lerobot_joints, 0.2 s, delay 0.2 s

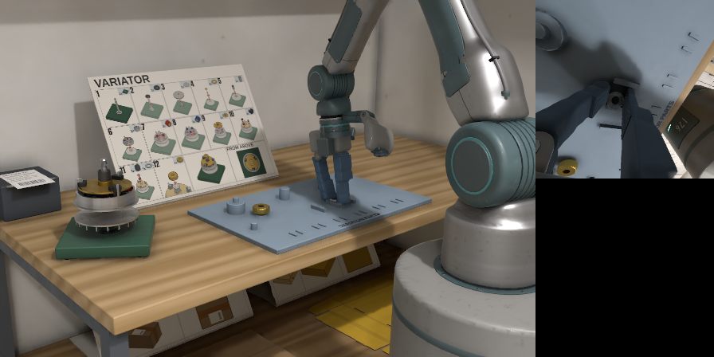R joints 16 29 115 -4 45 -104, 454 -134 22, -17 0 -98, -98 -1 17, 25. Torso joints 107. Base. Camera -422 889 460, 71 -65 -28, -68 -74 1
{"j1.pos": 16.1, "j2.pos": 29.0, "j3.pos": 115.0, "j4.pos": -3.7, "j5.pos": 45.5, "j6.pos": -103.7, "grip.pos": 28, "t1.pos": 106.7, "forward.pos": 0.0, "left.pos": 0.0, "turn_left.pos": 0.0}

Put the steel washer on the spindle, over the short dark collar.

{"j1.pos": 11.4, "j2.pos": 25.6, "j3.pos": 114.5, "j4.pos": -4.9, "j5.pos": 49.1, "j6.pos": -99.7, "grip.pos": 25, "t1.pos": 106.7, "forward.pos": 0.1, "left.pos": -0.2, "turn_left.pos": 0.0}
